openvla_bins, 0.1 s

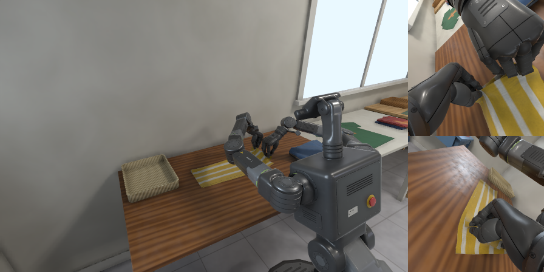R 381 114 1223, -11 93 35, -91 5 -42, 0, tips 16 37 124, 22 50 126, 3 50 126, -13 47 122, -27 48 109. L 332 70 1323, -1 92 39, -91 15 -38, 0, tips 15 -38 124, 21 -49 125, 4 -48 124, -12 -47 122, -27 -49 109. Base. Camera 701, -5 -91 -41

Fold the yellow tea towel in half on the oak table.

130 130 130 128 128 128 0 128 128 128 128 128 128 128 128 128 128 128 128 128 128 128 131 130 131 128 128 128 0 128 128 128 128 128 128 128 128 128 128 128 128 128 128 128 128 128 128
